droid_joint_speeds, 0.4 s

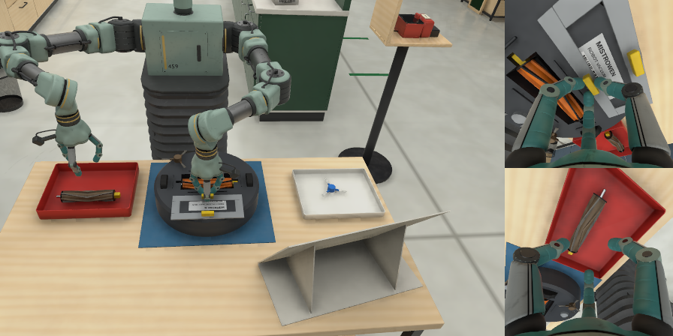R joints 103 52 -103 101 -115 103 16, 496 -304 947, 0 0 -100, -100 1 0, 66, tips 0 -41 147, 35 20 147, -35 20 147. L joints 90 14 -94 68 -122 105 20, 594 66 901, 0 0 -100, 100 -2 0, 17, tips 0 18 147, 13 -8 147, -14 -8 147. Torso joints 330. Base. Camera 1431 58 1720, -75 12 -65, 11 99 6

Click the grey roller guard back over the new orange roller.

[0.00, 0.00, 0.00, 0.00, 0.00, 0.00, 0.00, 0.53, 0.000, 0.000, 0.000, 0.000, 0.000, 0.000, 0.000, 0.000, 0.000, 0.00, 0.00, 0.00, 0.00, 0.00, 0.00, 0.00, 0.91, 0.000, 0.000, 0.000, -0.013, 0.008, 0.001, 0.000, 0.000, 0.000, 0.000, 0.000, 0.000, 0.000]
